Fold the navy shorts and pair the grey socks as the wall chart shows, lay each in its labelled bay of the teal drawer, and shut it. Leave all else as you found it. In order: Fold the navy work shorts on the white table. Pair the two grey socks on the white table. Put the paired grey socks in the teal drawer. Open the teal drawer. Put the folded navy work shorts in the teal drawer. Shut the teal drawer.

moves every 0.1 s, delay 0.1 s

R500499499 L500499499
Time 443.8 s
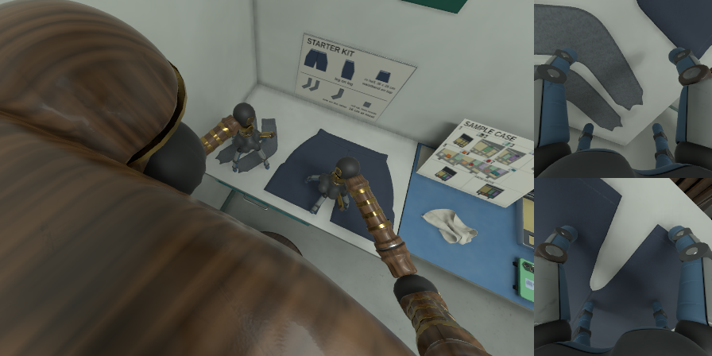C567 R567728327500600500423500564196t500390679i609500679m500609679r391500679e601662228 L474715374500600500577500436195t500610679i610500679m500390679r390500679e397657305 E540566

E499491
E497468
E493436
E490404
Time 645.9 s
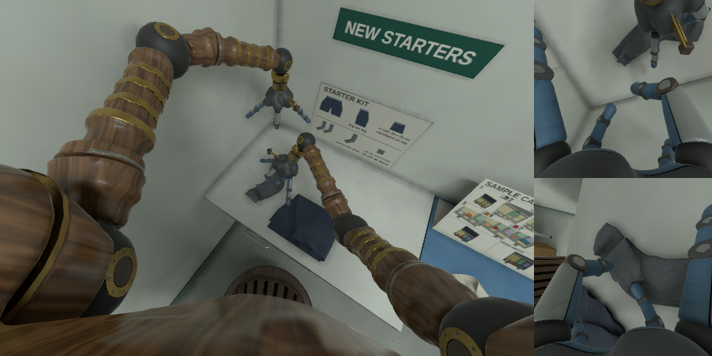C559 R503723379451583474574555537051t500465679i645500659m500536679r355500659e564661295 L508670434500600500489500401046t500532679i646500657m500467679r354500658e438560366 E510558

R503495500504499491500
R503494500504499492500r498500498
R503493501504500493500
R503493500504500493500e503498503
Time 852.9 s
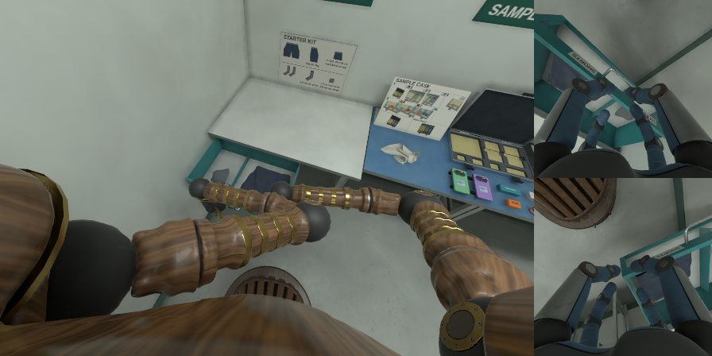C558 R504726333494600506501494600052t500480679i533500679m500552679r468500678e607638306 L441730352510597522463524410052t500520679i533500679m500448679r467500679e524629294 E510558

R508496497t500479500i509500500m500490500r490500500 L497503497501500498500i612500478r388500478
R513494496499501499500t500481500i513500500m500497500r487500500 L496506496502500497500t500495500m500506500
R517493495t500489500 L495508496502500496500t500495500m500506500
R521491494499501499500 L494510496503499494500t500495500m500506500
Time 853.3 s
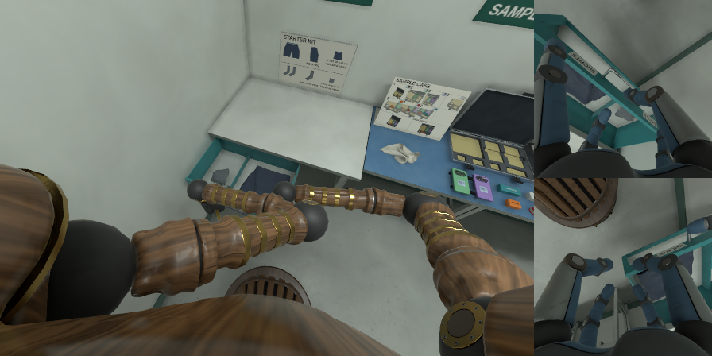C559 R507724332494600505502495600063t500460679i539500679m500542679r460500678e610636304 L440731351512597523464526411042t500515679i635500666m500453679r365500667e522631294 E510558

R525490493498502498500e520489494 L494512495503499493500t500495500m500506500
R527490492498502498500e521487494 L494513494503500494500t500495500m500506500
R526490491498502498500 L494513495503500494500t500496500m500506500
R526490491 L494514495503499493500m500506500
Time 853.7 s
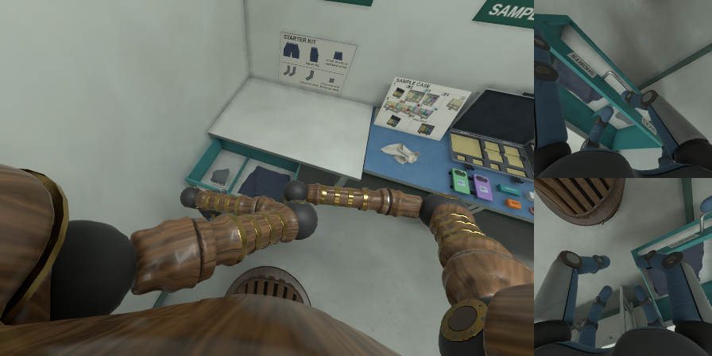C559 R518720329496600504504497600070t500455679i545500679m500544679r455500678e620632300 L439736350520594527467533412028t500508679i645500659m500461679r354500658e516636297 E510558

R526491490498501498500 L494515495503499493500m500506500
R527492490498502498500 L494514495503500494500m500506500
R526492490498502498500e519487490 L495515495503500495500m500506500
R526492489 L495515495504499495500m500506500
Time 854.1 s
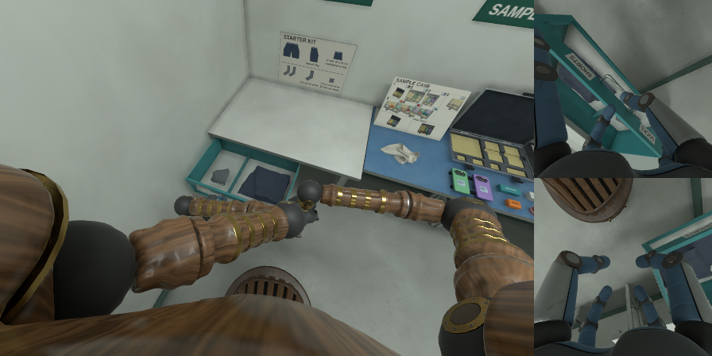C559 R530716325498600502506499600070t500455679i545500679m500544679r455500678e629628294 L436743348529590532471540413019t500506679i645500659m500468679r354500658e509642299 E510558

R525493489499502499500 L495515495504499496500m500506500e486509505
R525493488499503499500 L495516495503499496500m500506500
R526493488499503499500 L495516496503499496500m500506499
R526493488500503499500 L496516496504499496500m500507499
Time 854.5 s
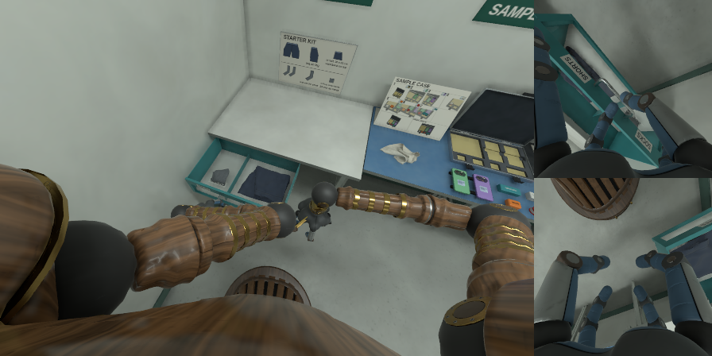C559 R542713321499600500510500600070t500455679i545500679m500544679r455500678e639622287 L435750347535586537475546415012t500506679i645500659m500475680r354500658e503647301 E510558

R525494487500503499500 L496517496504498496500m500506500
R525494486e519485480 L497517497504499497500m500505500
R525494487499502500500e519483479 L498517498503499498500m500506500
R525494487499503500500e518484477 L499517500503499498500m500506500
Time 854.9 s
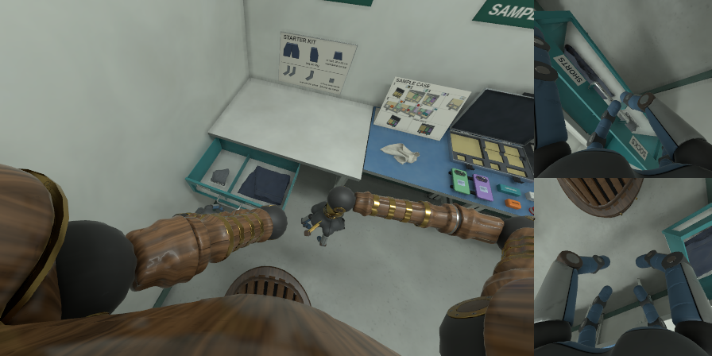C559 R554711315500600500513500599070t500455679i545500679m500544679r455500678e648617277 L434757346539582542479552417005t500506679i645500659m500482679r354500658e497652301 E510558

R525494486500503500500e516485476 L500517502503499498500m500506500
R525495485500503499500e516485475 L501517503503499499500m500506500
R524495485500503499500e514485475 L501517504503499499500m500507499
R521496487500503500500 L501515504503499499500t500497498i501500499m500506497
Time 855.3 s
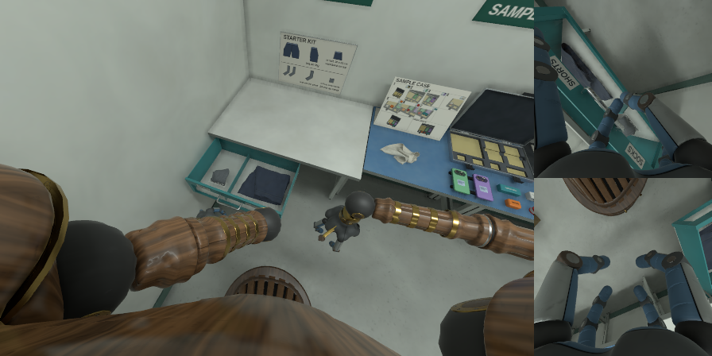C559 R566708309500600500518500598070t500455679i545500679m500544679r455500678e656610266 L434765347541579546482556419000t500506679i645500659m500488680r354500658e492655300 E510558

R517497489 L501513504t500488492i498500501m500518488r502500502
R513498491 L501510503501499500500t500492495i490500508m500511493r508500507
R508498494499501499500 L500506502t500497498i490500508m500505497r509500507
R503499497 L500503501501500500500t500498499i497500502m500504498r508500506
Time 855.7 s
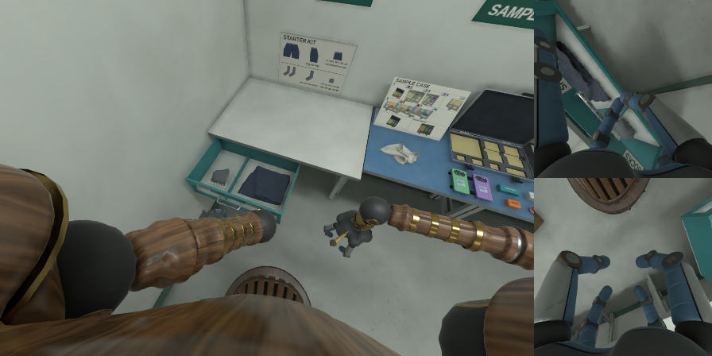C558 R574708305500600500520500598070t500455679i545500679m500544679r455500678e660605256 L435771349541577549484559421000t500505678i639500664m500491679r357500660e489657300 E510558

L499501500i503500498r503500502
R499499499500500500500 Li505500496m500504497r504500503
Lt500498498i506500496r504500503
Lr503500502
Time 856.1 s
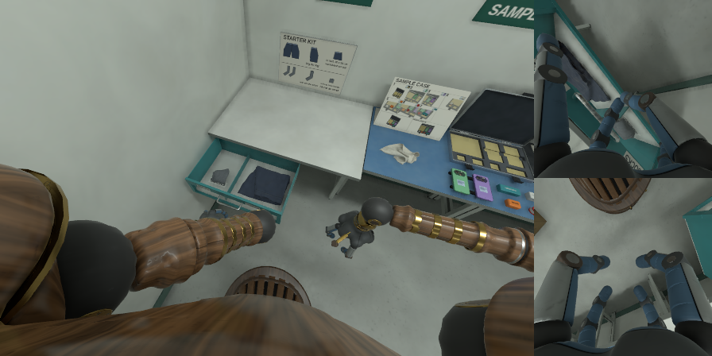C559 R575707304500600499521500598070t500455679i545500679m500544679r455500678e660604255 L435772349541577550484560421000t500506679i633500668m500490679r365500666e489657299 E510558

L501499503
R499500499 L502499506500500499500m500504498
L502500507r501500500
L502500508i499500500
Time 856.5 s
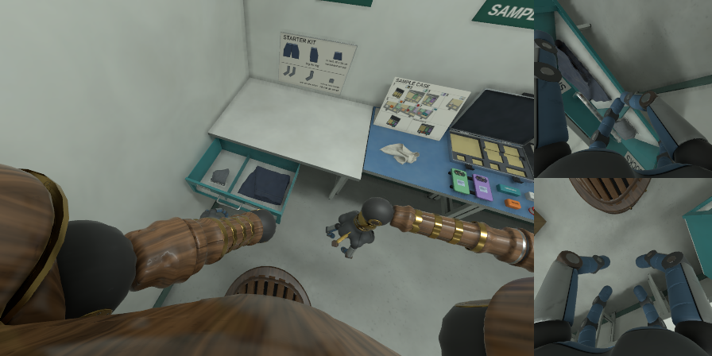C558 R575707304500600500521500598070t500455679i545500679m500544679r455500678e660604255 L436772351541576550484560421000t500506678i637500665m500490678r368500668e489657300 E510558

L503499508
L503499507i498500501
R499499499 L502499508i496500503
L503499510e501497507
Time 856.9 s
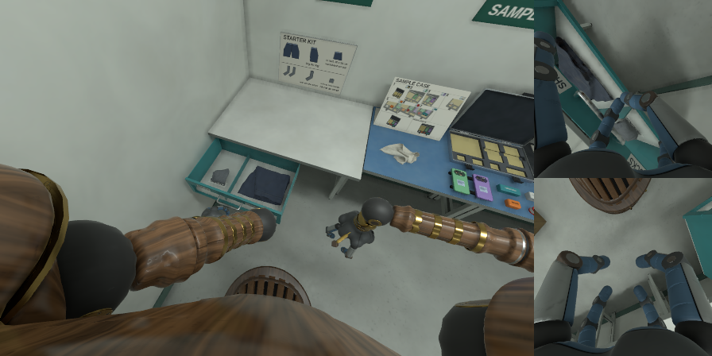C558 R575707304500600500521500598070t500455679i545500679m500544679r455500678e660604255 L437772355541576550484560421000t500506678i636500666m500490678r369500669e489656301 E510558

L504500512501499500500
L506500515m500502499
L509500521t500497498m499499499
L511500526
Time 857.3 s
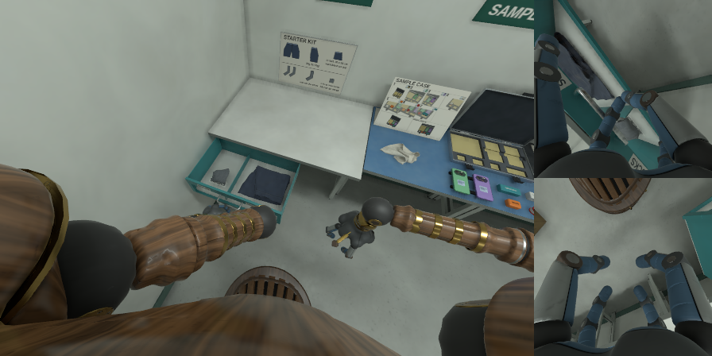C558 R575707304500600500521500598070t500455679i545500679m500544679r455500678e661604256 L438771359541576551485561422000t500509679i632500669m501495677r369500669e489655303 E510558

L512500528m499497500
L513500529t500496497
L514499531m499496501e501492512
L514499531t500497498e500492513
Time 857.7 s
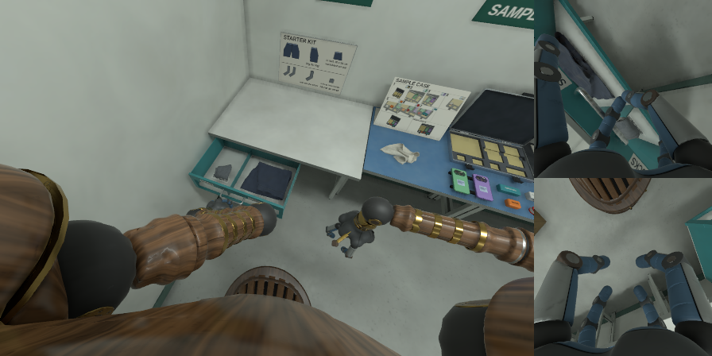C558 R575707305500600500521500598070t500455679i545500679m500544679r455500678e661604256 L441772367541575551485561422000t500510679i632500669m501496676r369500669e490654305 E510558

L514499531500500500500m499495501e500493512
L514499531
L514499532t500497498m499494501
L514499532m499493502
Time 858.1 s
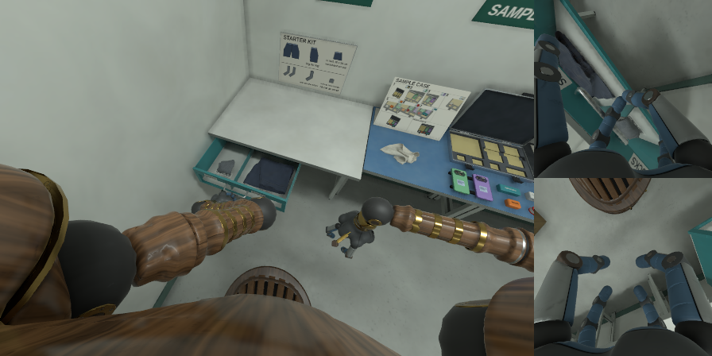C558 R575707304500600500521500598070t500455679i545500679m500544679r455500678e661604256 L446772379541575552485562423000t500511679i632500669m501497675r369500669e489652309 E510558

L514499531
L514499531e496493514
L514499531t500496498m498491504e496492516
L515499532499500500500t500497498
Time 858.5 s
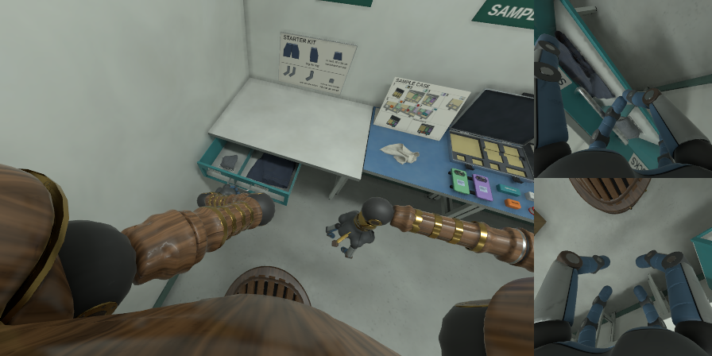C558 R575707304500600500521500598070t500455679i545500679m500544679r455500678e661604256 L450772390541575552485562423000t500512679i632500669m502498673r369500669e488650313 E510558

L515498532
L514498531499501500500m498490504
L514499531500501500500m499490504
L514498531t500497498e492493515
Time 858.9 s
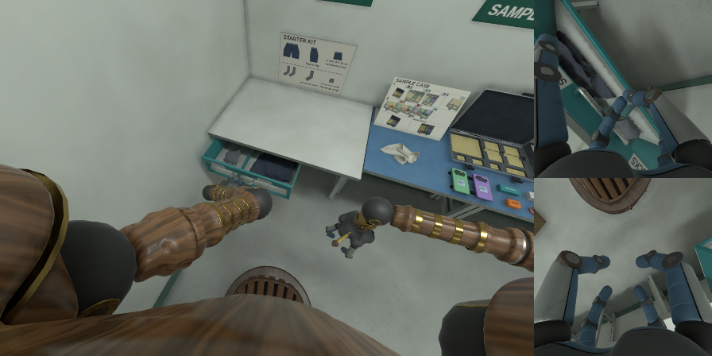C558 R575707304500600500521500598070t500455679i545500679m500544679r455500678e661604256 L455771401541574552485562423000t500513679i632500669m502499672r369500669e486649317 E510558

L514498531499500500500
L514498531m499489505
L514498530499500500500
L514498529t500497498m498488505
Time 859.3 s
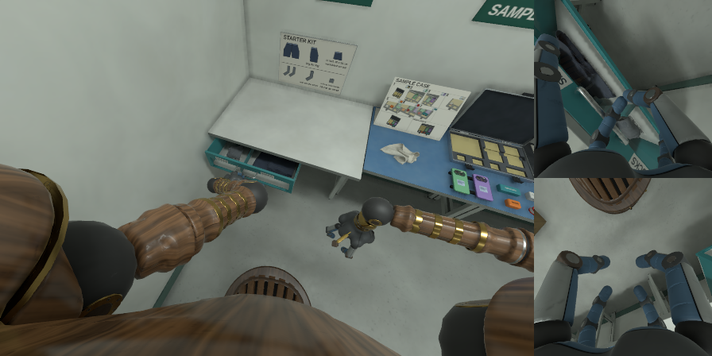C558 R575707304500600500521500598070t500455679i545500679m500544679r455500678e661604255 L459772412542574553486563424000t500513679i632500669m502500671r369500669e482647321 E510558

L513498528e488494515
L513498527500500500500e487493515
L512497525
L511497523
